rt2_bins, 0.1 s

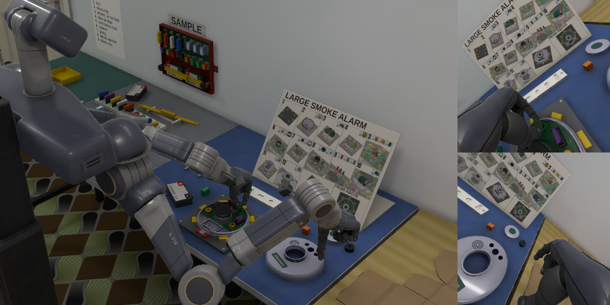R 428 -538 111, 0 0 -100, 100 0 0, 48, tips 15 3 125, 15 90 126, 6 43 74, -10 40 66, -21 39 60. L 458 -214 59, 7 0 -100, -100 1 -7, 0, tips 15 -36 124, 16 -57 126, 7 -44 65, -10 -42 57, -22 -41 52. Base. Camera -545 -1124 1070, 61 59 -53, 69 -73 -1

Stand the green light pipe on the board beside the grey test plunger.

0 128 128 128 128 128 128 126 128 128 128 128 128 128 128 128 128 128 128 128 128 128 128 128 128 125 128 128 128 255 128 128 128 128 128 128 128 128 128 128 128 128 128 128 128 128 128 128
